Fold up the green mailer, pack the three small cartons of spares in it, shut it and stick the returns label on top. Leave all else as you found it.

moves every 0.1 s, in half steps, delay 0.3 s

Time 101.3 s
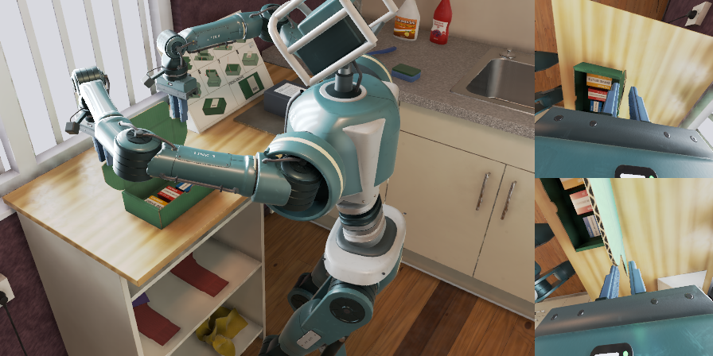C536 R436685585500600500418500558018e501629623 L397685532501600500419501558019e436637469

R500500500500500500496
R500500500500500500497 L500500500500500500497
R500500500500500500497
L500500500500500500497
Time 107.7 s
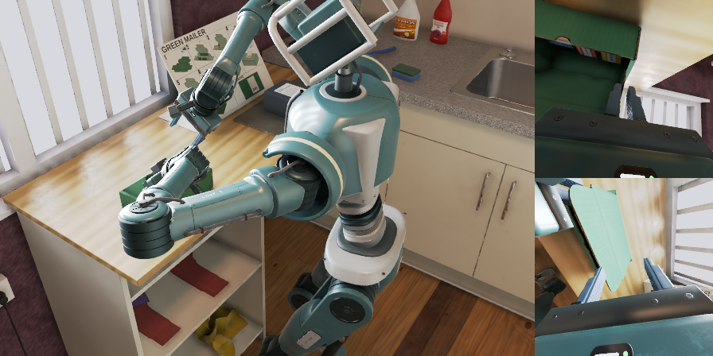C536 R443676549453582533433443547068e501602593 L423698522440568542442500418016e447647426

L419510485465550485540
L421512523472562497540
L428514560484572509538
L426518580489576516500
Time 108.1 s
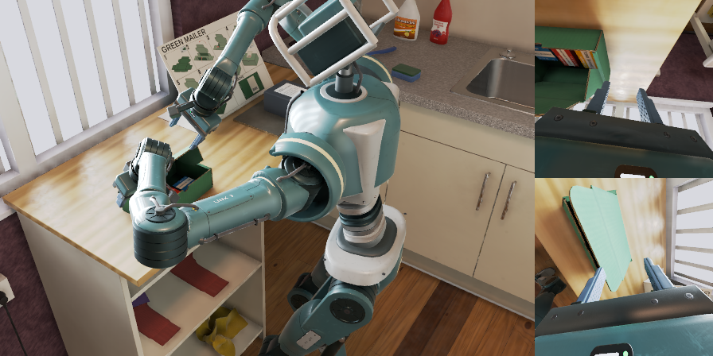C536 R443676549453582533433443547068e501603593 L411697509460584536427494432052e454642417

L424518592491574519500
L431518598491574519500
L445518600492572517500
L483520607493558509500e471518615
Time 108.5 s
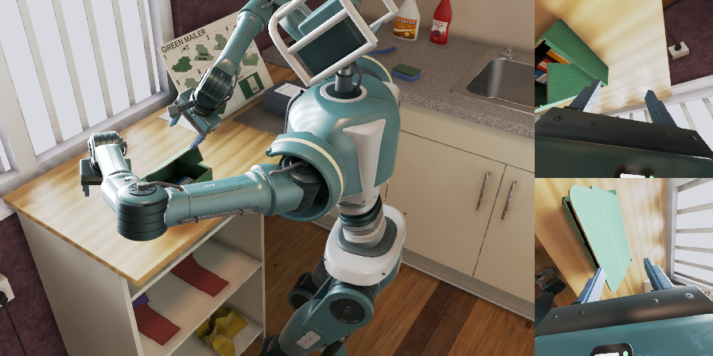C536 R443676549453582533433443547068e501603593 L394700522475587542404482480083e444641432

L525520618493542505500
L551518617492530501500
L558518612493528499500
L553520597496522500500
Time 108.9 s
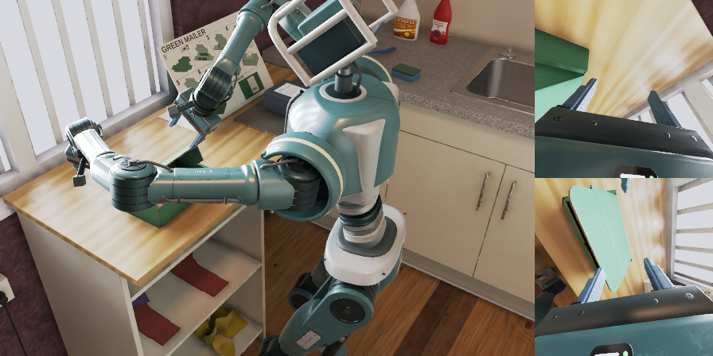C536 R443676549453582533433443547068e501603593 L386703545488588545408473528090e435646456

L547524573496516502500
L535522546498508501500
L526524526
L515518513
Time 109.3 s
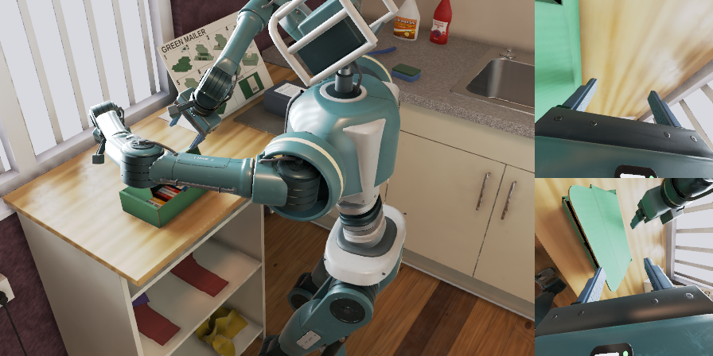C536 R443676549453582533433443547068e501603593 L397708569497591542415475546090e435649478

hold
L500500500
hold
L501500497
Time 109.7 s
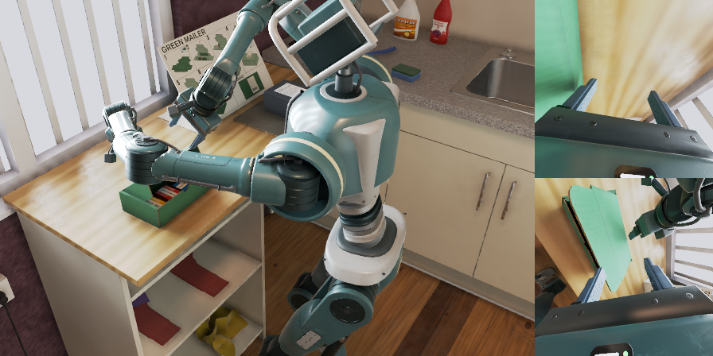C536 R443676549453582533433443547068e501603593 L402712574498591542416475548090e436651484

L507500491500496500500
L514500481500492500500
R501508502500496500500 L511500484500494500500
R502518504500492500500 L504500494
R502530504499492498500
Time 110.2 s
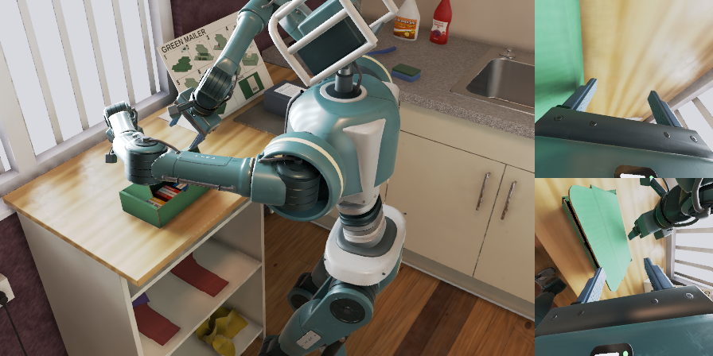C536 R443676549453582533433443547068e501603593 L403712573497591542415476547090e435650483

R501540502498496494500
R501552502497500493500
R495562504496502495500 L504502500
R487560510498502496500
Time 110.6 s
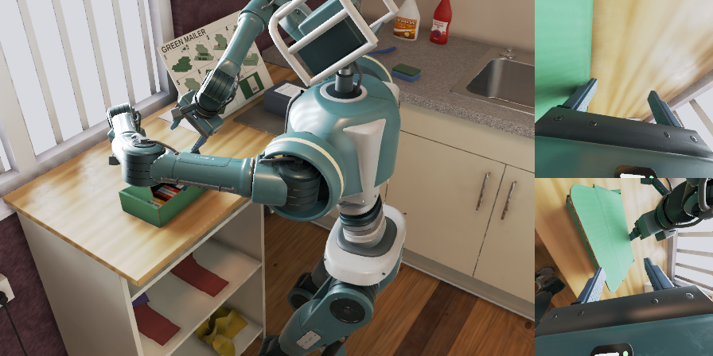C536 R444679549453583530430444545068e501604594 L404711571495591542414475545089e435649480

R479548516500502500493e483520496
R472538521
R476532519502502504486
R479526516503500503500
